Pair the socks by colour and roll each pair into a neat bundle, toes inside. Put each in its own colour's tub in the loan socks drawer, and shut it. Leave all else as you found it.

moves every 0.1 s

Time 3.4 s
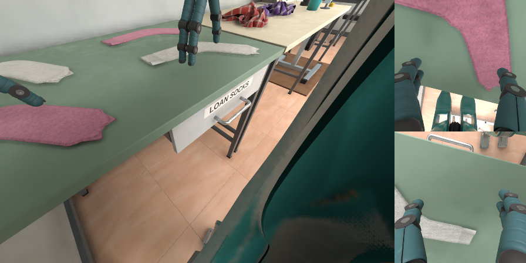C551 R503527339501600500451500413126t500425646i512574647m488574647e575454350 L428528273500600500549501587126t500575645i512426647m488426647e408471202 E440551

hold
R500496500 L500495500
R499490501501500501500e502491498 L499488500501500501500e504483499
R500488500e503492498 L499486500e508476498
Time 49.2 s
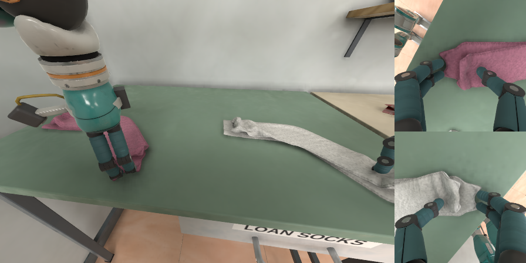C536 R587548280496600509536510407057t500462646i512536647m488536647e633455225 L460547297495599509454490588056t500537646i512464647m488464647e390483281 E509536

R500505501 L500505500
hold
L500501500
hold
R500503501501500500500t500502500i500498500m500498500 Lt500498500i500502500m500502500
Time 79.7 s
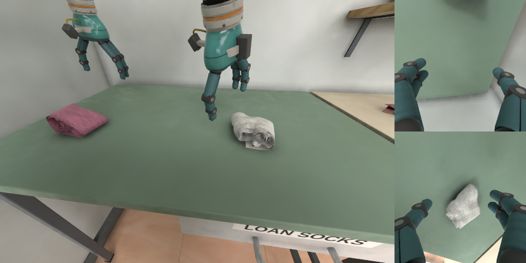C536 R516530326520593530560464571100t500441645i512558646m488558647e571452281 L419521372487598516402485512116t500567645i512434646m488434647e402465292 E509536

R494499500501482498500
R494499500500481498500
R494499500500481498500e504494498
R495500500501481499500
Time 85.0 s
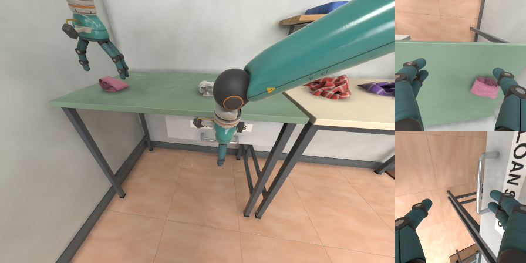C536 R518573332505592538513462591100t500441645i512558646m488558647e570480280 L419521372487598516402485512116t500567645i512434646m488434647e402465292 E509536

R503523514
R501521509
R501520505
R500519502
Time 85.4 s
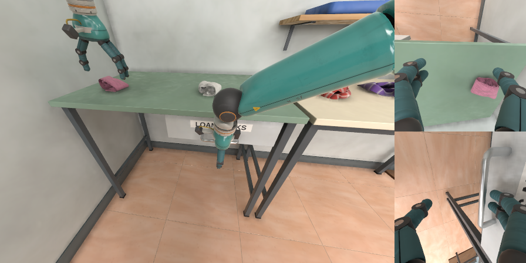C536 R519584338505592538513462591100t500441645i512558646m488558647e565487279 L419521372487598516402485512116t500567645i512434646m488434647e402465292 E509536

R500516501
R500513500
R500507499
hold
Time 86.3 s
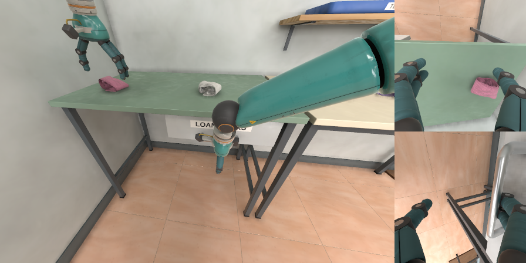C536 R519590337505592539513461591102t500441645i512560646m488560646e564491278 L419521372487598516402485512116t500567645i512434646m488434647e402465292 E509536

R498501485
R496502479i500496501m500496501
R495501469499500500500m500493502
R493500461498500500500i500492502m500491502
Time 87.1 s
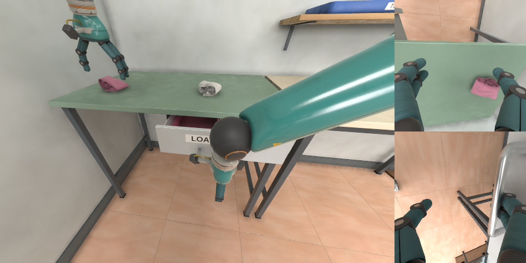C536 R516589312505594534514466593104t500441645i512562646m488562646e571489277 L419521372487598516402485512116t500567645i512434646m488434647e402465292 E509536

R491500451496500500500i500488502m500487502
R491500451496500500500m500487502
R491500450496499501500i500489502m500487502
R492500452496499501500
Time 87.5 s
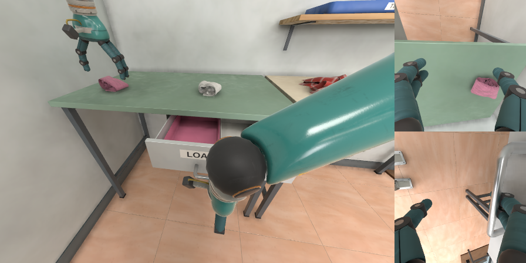C536 R513588291504596528514472595101t500441645i512559646m488559646e573490276 L419521372487598516402485512116t500567645i512434646m488434647e402465292 E509536

R493500458496500500500i500490502m500488502
R494500466496500500500i500490502m500488502
R495501478
hold
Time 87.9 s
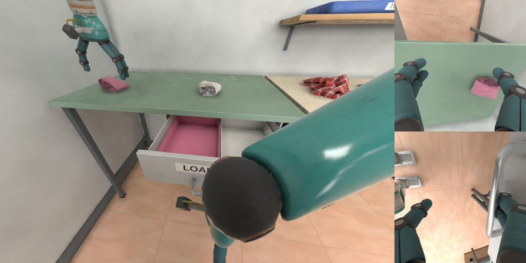C536 R512587282504597525514475596098t500441645i512556647m488556647e573492276 L419521372487598516402485512116t500567645i512434646m488434647e402465292 E509536

Ri500493501m500491501
Ri500494501
Rt500496500i500498501m500496502
R498498497t500492500i500504501m500502502
R499493500i500506501m500504502
R499484502499499501500i500506501m500503501
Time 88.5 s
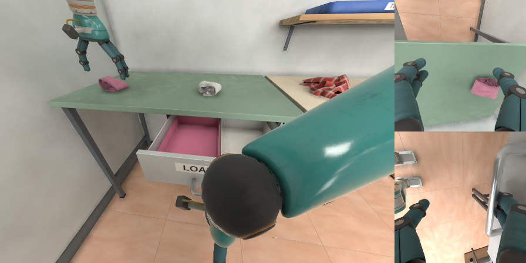C536 R512587281504597524514475596106t500436646i512559648m488559648e573491276 L419521372487598516402485512116t500567645i512434646m488434647e402465292 E509536

R500475503498500501500i500505500m500503500
R500470501497500500500i500504499m500504499
R499466498496500500500m500505498
R499460497496500500500e506469506
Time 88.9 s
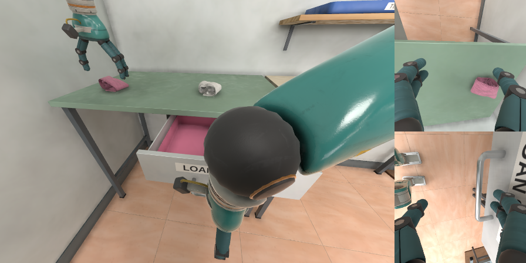C536 R511573282503598520514480597114t500433645i512565648m488564648e576482278 L419521372487598516402485512116t500567645i512434646m488434647e402465292 E509536

R500454500497500501500i500501499e507464505
R502453505497501501500
R504458510497503501500
R506468515498508502500
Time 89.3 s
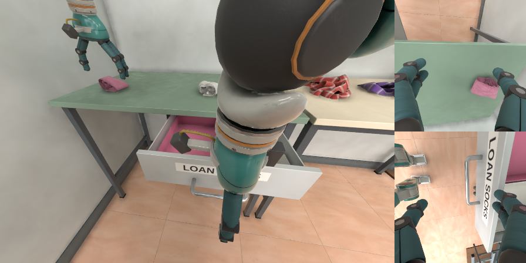C536 R512554284502599516516484597116t500433645i512566647m488566647e580467279 L419521372487598516402485512116t500567645i512434646m488434647e402465292 E509536

R507479517499515504500
R508486520500518504500
R508488523501518504500
R509489525502518505500
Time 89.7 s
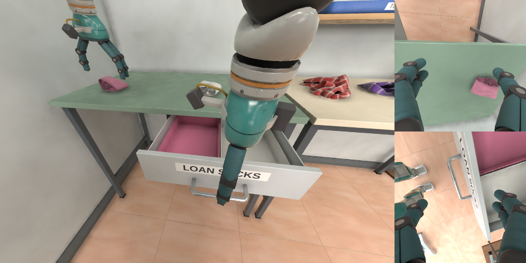C536 R515547291500599515537486592116t500433645i512566647m488566647e586463277 L419521372487598516402485512116t500567645i512434646m488434647e402465292 E509536

R510490525501518505500
R510490525501518505500
R510490525501518505500
R509491524501517504500
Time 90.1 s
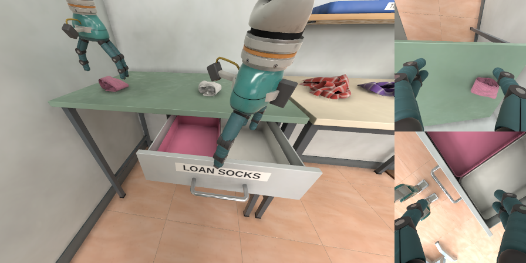C536 R519541303497598518564489576116t500433645i512566647m488566647e591462275 L419521372487598516402485512116t500567645i512434646m488434647e402465292 E509536

R509490525501517504500
R509490525501518505500
R510490525502518505500
R510490525502518504500
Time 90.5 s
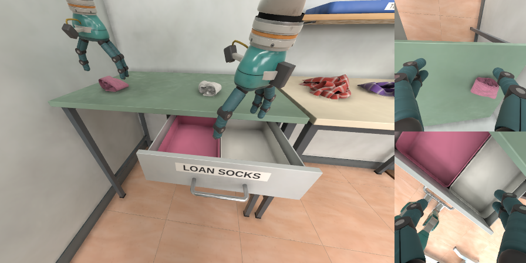C536 R524537315495598520583493555116t500433645i512566647m488566647e593462274 L419521372487598516402485512116t500567645i512434646m488434647e402465292 E509536

R509490525501518504500
R509490525501518505500
R509490525501518505500
R510490525501518504500
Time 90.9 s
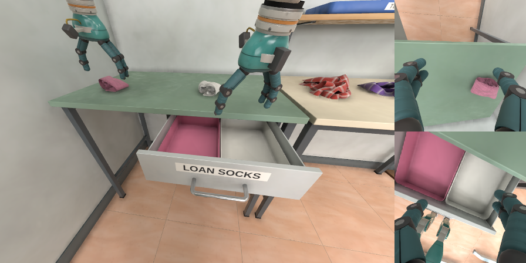C536 R528532326494597523595498530116t500433645i512566647m488566647e593461274 L419521372487598516402485512116t500567645i512434646m488434647e402465292 E509536

R509490525502517504500
R509489525502517505500e496495502
R509490525501518505500
R510490525501518504500
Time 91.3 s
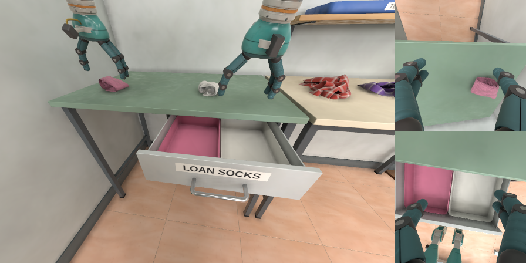C536 R532528337494596526600505503116t500433645i512566647m488566647e592460275 L419521372487598516402485512116t500567645i512434646m488434647e402465292 E509536

R510491525501518504500
R509489525502518505500
R508490524502517505500
R507491521501515504500
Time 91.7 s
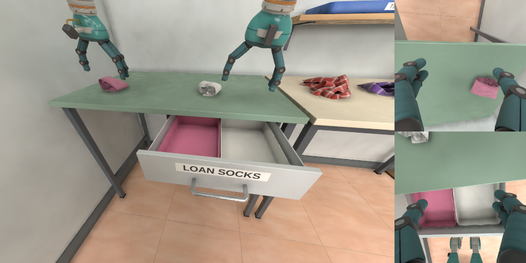C536 R536523348495596529596512477116t500433645i512566647m488566647e589460276 L419521372487598516402485512116t500567645i512434646m488434647e402465292 E509536

R506494515500511502500
R503497508501506501500
R501499503
hold
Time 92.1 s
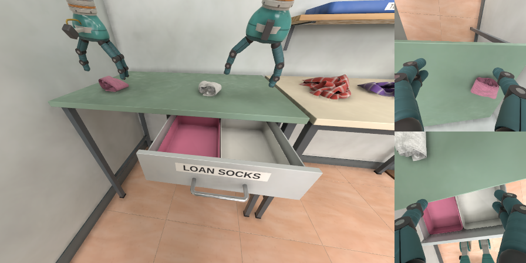C536 R537522353496595530593515467116t500433645i512566647m488566647e586459277 L419521372487598516402485512116t500567645i512434646m488434647e402465292 E509536

hold
hold
B506504500
B515510500
B525517500
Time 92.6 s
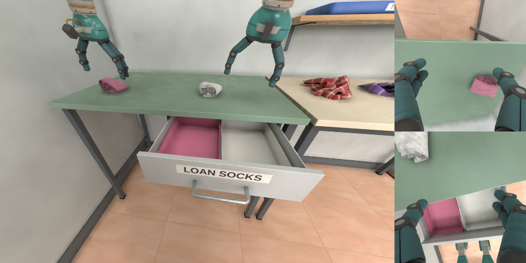C535 R537521353496595531593515467116t500433645i512566647m488566647e586459278 L419520372487598516402485511116t500567645i512434646m488434647e402465293 E509536

B534524500
B542528500
B547531500
B548533501
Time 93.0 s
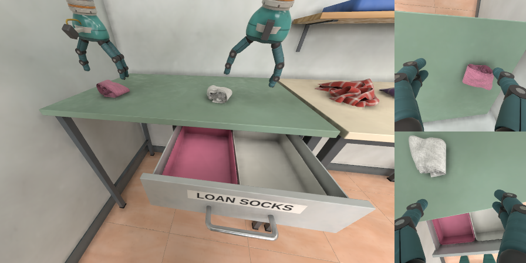C536 R537522353496595531593515467116t500433645i512566647m488566647e587459277 L419521372487598516402485512116t500567645i512434646m488434647e402465292 E509536

B547533501
B545531500
B540527500
B533522500
